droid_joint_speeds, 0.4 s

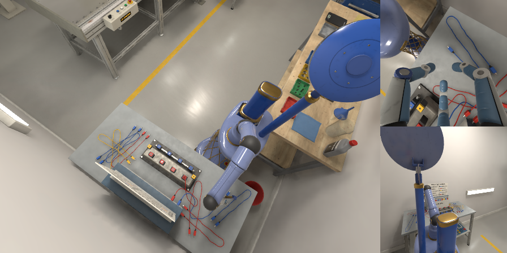R joints -8 34 -10 83 21 88 -10, 484 82 194, -39 27 -88, 92 10 -38, 40, tips 0 -28 146, 24 14 147, -25 14 146. Torso joints 560. Base. Camera 660 -134 1315, -35 -15 -92, -54 84 7

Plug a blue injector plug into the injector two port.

[-0.24, 0.81, -0.04, -0.56, 0.10, 0.38, 0.66, 0.72, 0.000, 0.000, 0.000, 0.000, 0.000, 0.000, 0.000, 0.000, 0.000, -0.001, 0.000, 0.000, 0.000]
